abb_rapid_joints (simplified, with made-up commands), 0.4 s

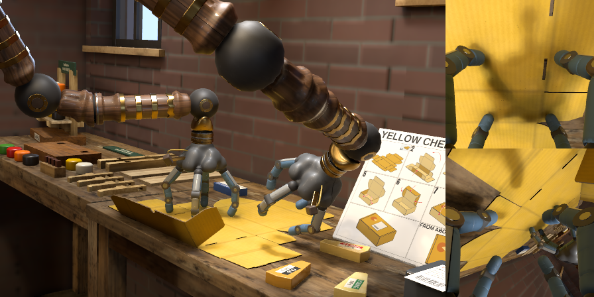R joints 45 55 -92 55 113 -65 -96, 737 -190 85, -2 75 -66, -1 66 75, 100, tips 0 -60 179, 60 0 179, 0 60 179, -60 0 179. L joints 9 27 -36 71 16 -93 -19, 701 90 21, 0 -1 -100, -72 69 -1, 146, tips 0 83 179, 83 0 179, 0 -83 179, -82 0 179. Torso joints 543. Base. Camera -274 -1224 452, 61 77 -16, 79 -62 4
T_ROB_R: MoveAbsJ [45.3,54.8,-92.4,55.3,113.3,-65.3,-96.3], v10, fine, tool0;
T_ROB_R: g_MoveTo 100.1;
T_ROB_R: Set_thumb [0.0,-59.7,178.7];
T_ROB_R: Set_index [60.0,0.0,178.9];
T_ROB_R: Set_middle [0.0,60.0,178.9];
T_ROB_R: Set_ring [-60.0,0.0,178.9];
T_ROB_L: MoveAbsJ [9.4,27.2,-36.0,71.2,15.8,-93.2,-19.4], v10, fine, tool0;
T_ROB_L: g_MoveTo 145.8;
T_ROB_L: Set_thumb [0.0,82.5,178.7];
T_ROB_L: Set_index [82.8,0.0,178.8];
T_ROB_L: Set_middle [0.3,-82.9,178.5];
T_ROB_L: Set_ring [-82.3,0.0,178.5];
Set_torso [542.7];
Set_base [0.0,0.0,0.0];

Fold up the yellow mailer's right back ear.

T_ROB_R: MoveAbsJ [44.9,54.8,-92.3,54.8,113.0,-64.9,-96.3], v20, fine, tool0;
T_ROB_R: g_MoveTo 100.0;
T_ROB_R: Set_index [60.2,0.0,179.2];
T_ROB_R: Set_middle [0.0,60.2,179.2];
T_ROB_R: Set_ring [-60.2,0.0,179.2];
T_ROB_L: MoveAbsJ [9.2,26.9,-36.5,69.6,15.6,-91.8,-20.4], v30, fine, tool0;
T_ROB_L: g_MoveTo 146.1;
T_ROB_L: Set_thumb [0.0,82.9,179.2];
T_ROB_L: Set_index [91.3,5.9,179.0];
T_ROB_L: Set_middle [-0.5,-83.0,178.7];
T_ROB_L: Set_ring [-88.1,-4.1,179.3];
Set_torso [541.5];
Set_base [0.0,0.1,0.0];
